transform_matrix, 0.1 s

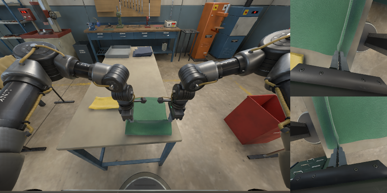R 436 -147 916, -3 8 -100, 100 2 -2, 4. L 431 77 916, -3 -9 -100, -100 -2 3, 4. Base. Head 0 45. Camera 131 0 1405, 71 0 -71, 0 -100 0
right matrix: -0.021 0.999 -0.026 0.436 0.996 0.023 0.081 -0.147 0.081 -0.024 -0.996 0.916; gripper: 0.004
left matrix: 0.027 -0.999 -0.025 0.431 -0.996 -0.024 -0.089 0.077 0.088 0.028 -0.996 0.916; gripper: 0.004
base: 0.000 0.000 0.000
head: -0.001 0.785

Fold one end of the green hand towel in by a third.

right matrix: -0.022 1.000 -0.003 0.456 0.996 0.022 0.081 -0.146 0.081 -0.001 -0.997 0.900; gripper: 0.000
left matrix: 0.025 -1.000 -0.004 0.450 -0.996 -0.024 -0.089 0.079 0.088 0.006 -0.996 0.900; gripper: 0.000
